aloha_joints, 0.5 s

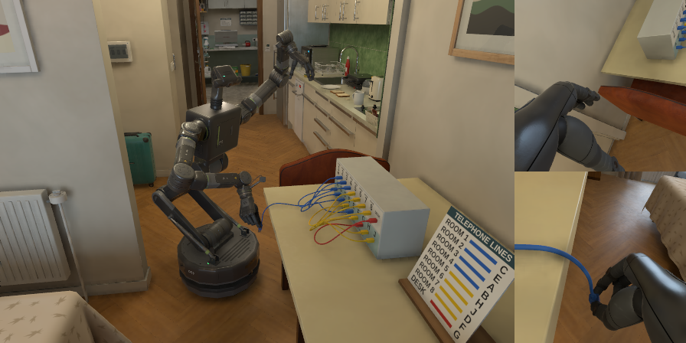R joints 73 56 -94 120 22 -90 152, 493 -285 700, 41 16 -90, 35 -94 -1, 0, tips 14 38 123, 19 58 124, 6 44 65, -10 41 58, -21 40 52. L joints 156 52 -84 87 101 -112 38, 400 299 1266, 0 0 -100, -100 0 0, 96, tips 15 12 123, 21 -106 124, 4 -106 125, -13 -107 122, -28 -104 102. Torso joints 176. Base. Camera 1209 -1425 1557, -49 77 -40, 85 53 -2
[2.728, 0.908, -1.464, 1.514, 1.771, -1.952, 0.657, 1.00, 0.015, 0.012, 0.123, 0.021, -0.106, 0.124, 0.004, -0.106, 0.125, -0.013, -0.107, 0.122, -0.028, -0.104, 0.102, 1.282, 0.984, -1.648, 2.092, 0.379, -1.573, 2.651, 0.00, 0.014, 0.038, 0.123, 0.019, 0.058, 0.124, 0.006, 0.044, 0.065, -0.010, 0.041, 0.058, -0.021, 0.040, 0.052, 0.176, 0.000, 0.000, 0.000]

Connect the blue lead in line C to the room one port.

[2.734, 0.903, -1.462, 1.507, 1.771, -1.957, 0.655, 1.00, 0.015, 0.012, 0.123, 0.021, -0.106, 0.124, 0.004, -0.106, 0.125, -0.013, -0.107, 0.122, -0.028, -0.104, 0.102, 1.483, 1.034, -1.741, 2.172, 0.393, -1.603, 2.214, 0.00, 0.021, 0.062, 0.113, 0.021, 0.034, 0.113, 0.006, 0.045, 0.063, -0.011, 0.042, 0.057, -0.021, 0.041, 0.051, 0.174, 0.000, 0.000, 0.000]
